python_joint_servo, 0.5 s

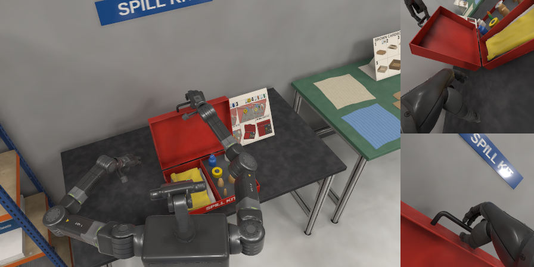R joints 87 4 -57 41 42 -32 19, 786 5 377, 60 24 -77, 71 29 64, 24, tips 15 28 124, 24 66 125, 6 66 125, -9 41 66, -21 39 60. L joints 62 69 -60 104 79 -50 -19, 514 313 169, 24 10 -96, -68 73 -10, 90, tips 15 6 125, 24 -99 126, 6 -99 126, -10 -40 66, -21 -39 60. Torso joints 329. Base. Camera -533 -98 1484, 70 3 -71, 0 -100 -5
right.servo_j([1.518, 0.064, -0.996, 0.724, 0.741, -0.561, 0.326])
right.gripper.move(0.024)
right.move_thumb(0.015, 0.028, 0.124)
right.move_index(0.024, 0.066, 0.125)
right.move_middle(0.006, 0.066, 0.125)
right.move_ring(-0.009, 0.041, 0.066)
right.move_little(-0.021, 0.039, 0.060)
left.servo_j([1.075, 1.196, -1.049, 1.813, 1.379, -0.874, -0.327])
left.gripper.move(0.090)
left.move_thumb(0.015, 0.006, 0.125)
left.move_index(0.024, -0.099, 0.126)
left.move_middle(0.006, -0.099, 0.126)
left.move_ring(-0.010, -0.040, 0.066)
left.move_little(-0.021, -0.039, 0.060)
torso.move(0.329)
base.move(0.000, 0.000, 0.000)

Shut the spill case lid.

right.servo_j([1.516, 0.061, -0.996, 0.714, 0.745, -0.554, 0.319])
right.gripper.move(0.015)
right.move_thumb(0.015, 0.033, 0.124)
right.move_index(0.024, 0.063, 0.125)
right.move_middle(0.006, 0.061, 0.125)
left.gripper.move(0.089)
left.move_thumb(0.015, 0.005, 0.125)
left.move_little(-0.021, -0.039, 0.059)
